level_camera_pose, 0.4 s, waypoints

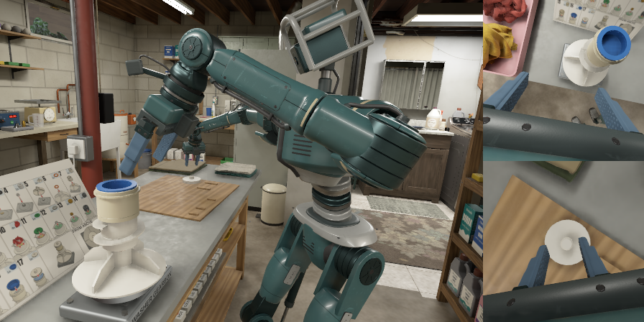R -248 397 1610, -16 94 30, 88 0 47, 45. L -163 128 533, -48 87 10, 22 1 97, 98. Base. Camera 507, 1 22 97, 100 -5 0
R438599652484594530588500547045 L459532383452587510522501597098 B500500500

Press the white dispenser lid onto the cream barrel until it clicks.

R438605653484594531588500547045 L459532383452587511522501597098
